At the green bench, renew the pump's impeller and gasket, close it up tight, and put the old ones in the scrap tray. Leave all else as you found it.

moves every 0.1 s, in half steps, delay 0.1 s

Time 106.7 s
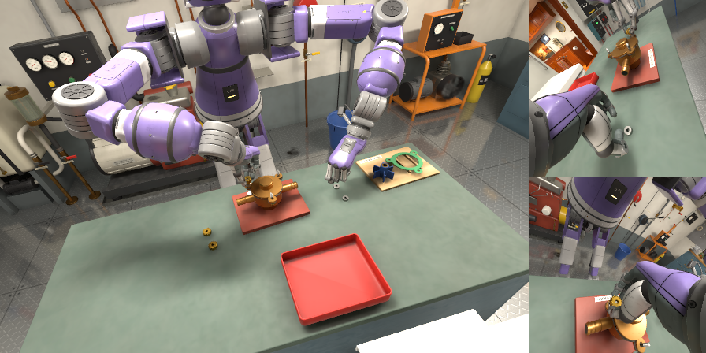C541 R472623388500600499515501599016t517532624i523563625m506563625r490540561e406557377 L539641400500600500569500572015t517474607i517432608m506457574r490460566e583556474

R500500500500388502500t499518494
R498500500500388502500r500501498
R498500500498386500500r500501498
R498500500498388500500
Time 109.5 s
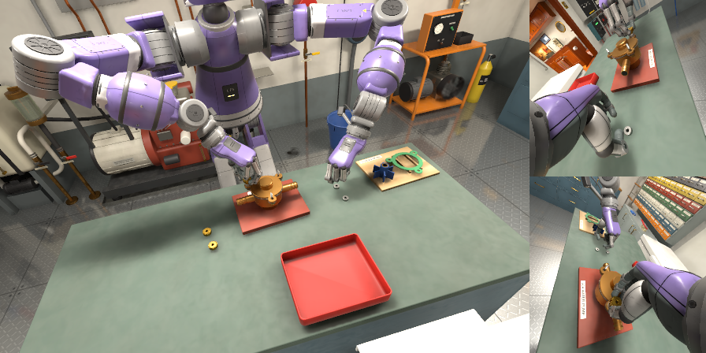C541 R472623389499600500595501469016t516531624i524562625m506563625r490543556e387535383 L539641400500600500569500572015t517474607i517432608m506457574r490460566e583556474

R500500498500510500500t500499500e490520498
R500500498500548500500t500499500i500502500m500502500e498548494
R500500498502590500500t499498500i500502500m500502500
R502498498500612498500t500497500i500503500m500503500e561556474
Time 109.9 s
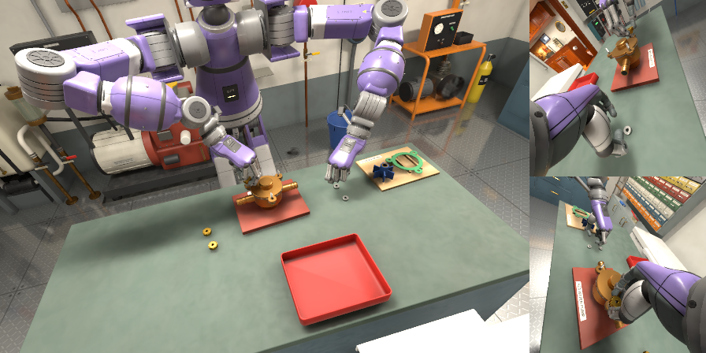C541 R472623388499600501580501440021t516529624i524565625m506565625r490543556e387544382 L539641400500600500569500572015t517474607i517432608m506457574r490460566e583556474

R502502500500614498500
R502500500498614498500t500498500i500501500m500502500r500500501e613530476
R500500500498614500500i500499500
R500500500500614502500i499500500m500501500r500498504e618506494
